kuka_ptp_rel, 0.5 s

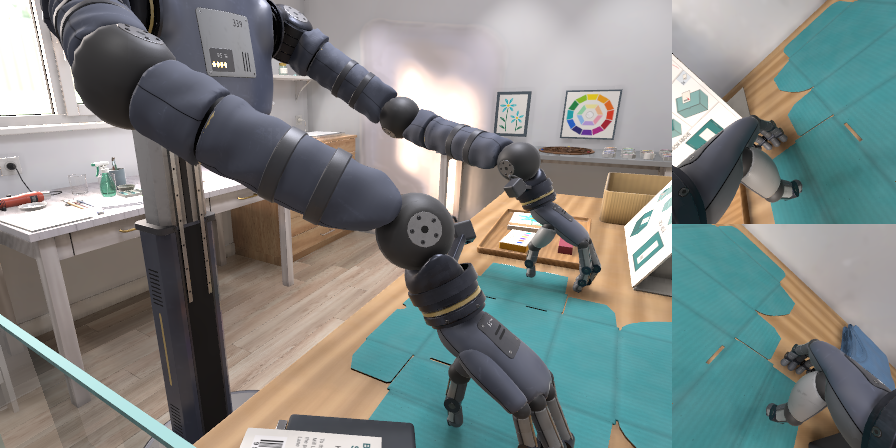R joints 68 25 -99 49 62 -36 43, 695 -220 869, -8 0 -100, 100 1 -8, 62, tips 14 9 124, 21 85 126, 4 86 125, -12 86 122, -28 88 109. L joints 51 21 -56 50 36 -50 29, 694 215 872, -9 0 -100, -100 -1 9, 63, tips 15 -8 124, 21 -86 126, 4 -86 125, -12 -86 122, -28 -88 109. Torso joints 836. Base. Camera 755 -584 1195, -54 79 -29, 83 56 -2

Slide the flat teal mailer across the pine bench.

R: PTP_REL {A1 -0.16, A2 9.59, A3 -2.72, A4 20.27, A5 -13.78, A6 -4.03, A7 17.83}
R: GRIP(62.0)
L: PTP_REL {A1 -7.66, A2 8.15, A3 0.02, A4 18.95, A5 -4.81, A6 -4.89, A7 8.66}
SET_torso({t1 -1.1})
